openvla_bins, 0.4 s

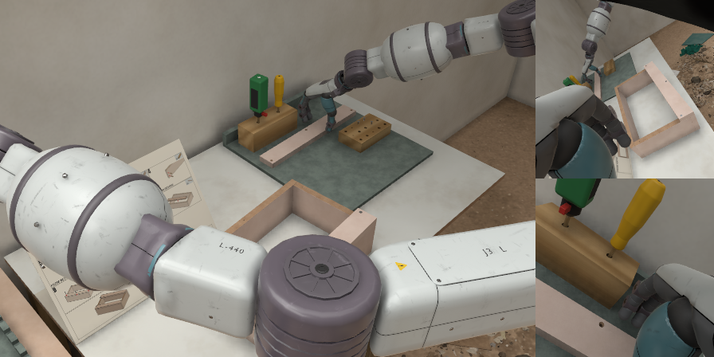R 158 -180 1834, 0 77 64, -72 -45 54, 68, tips 21 14 153, 33 102 154, 9 103 154. L -254 101 934, -1 77 63, -59 51 -63, 51, tips 21 -22 153, 30 -93 155, 6 -93 155. Base. Camera 1078, 0 -77 -63

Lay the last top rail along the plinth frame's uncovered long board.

128 140 138 128 128 128 145 128 128 128 128 128 128 128 128 128 128 128 128 128 128 128 109 128 128 128 128 128 128 128 128 128 128 128 128
